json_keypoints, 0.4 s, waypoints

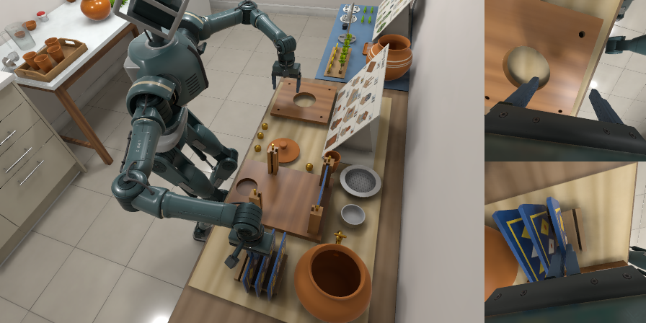R 384 -589 115, 0 0 -100, -97 24 0, 6. L 456 204 84, 1 0 -100, -97 23 -1, 96. Base. Camera 468 -919 955, -14 62 -78, 99 11 -9
{"right": {"points": [383.4, -588.4, 235.5, 396.4, -591.6, 115.5, 371.6, -585.5, 115.4]}, "left": {"points": [455.0, 204.1, 204.5, 399.4, 217.2, 84.0, 512.3, 190.2, 84.9]}, "base": [0.0, 0.0, 0.000]}

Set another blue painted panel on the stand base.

{"right": {"points": [391.2, -564.4, 354.1, 401.9, -566.3, 234.1, 382.3, -562.6, 234.0]}, "left": {"points": [454.8, 203.9, 204.6, 399.2, 217.0, 84.2, 512.1, 189.9, 85.1]}, "base": [-0.1, -0.2, 0.000]}
